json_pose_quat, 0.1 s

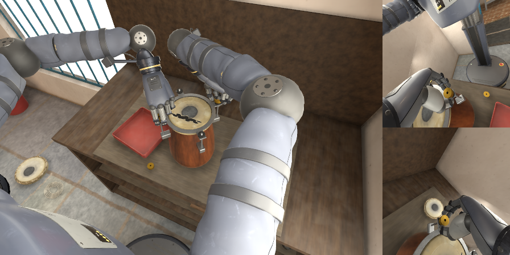R 613 -63 295, 0 0 -100, 25 -97 0, 26, tips 14 26 125, 24 67 126, 6 68 126, -10 40 66, -21 39 59. L 467 79 295, 0 -1 -100, 71 70 0, 27, tips 15 -26 125, 24 -68 126, 6 -68 125, -10 -40 66, -21 -39 59. Base. Camera 143 -209 789, 53 29 -80, 43 -90 -4
{"right": {"position": [0.613, -0.063, 0.295], "rotation": [0.000, -0.992, -0.125, -0.001], "gripper": 0.026, "thumb": [0.014, 0.026, 0.125], "index": [0.024, 0.067, 0.126], "middle": [0.006, 0.068, 0.126], "ring": [-0.010, 0.040, 0.066], "little": [-0.021, 0.039, 0.059]}, "left": {"position": [0.467, 0.079, 0.295], "rotation": [0.001, 0.387, 0.922, -0.002], "gripper": 0.027, "thumb": [0.015, -0.026, 0.125], "index": [0.024, -0.068, 0.126], "middle": [0.006, -0.068, 0.125], "ring": [-0.010, -0.040, 0.066], "little": [-0.021, -0.039, 0.059]}, "base": [0.000, 0.000, 0.000]}

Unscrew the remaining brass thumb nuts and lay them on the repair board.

{"right": {"rotation": [0.000, -0.992, -0.130, -0.001], "gripper": 0.019, "thumb": [0.015, 0.032, 0.125], "index": [0.024, 0.062, 0.125], "middle": [0.007, 0.063, 0.126], "ring": [-0.010, 0.040, 0.065]}, "left": {"rotation": [0.004, 0.383, 0.924, 0.001], "gripper": 0.019, "thumb": [0.015, -0.032, 0.125], "index": [0.024, -0.061, 0.126], "middle": [0.006, -0.063, 0.125]}}
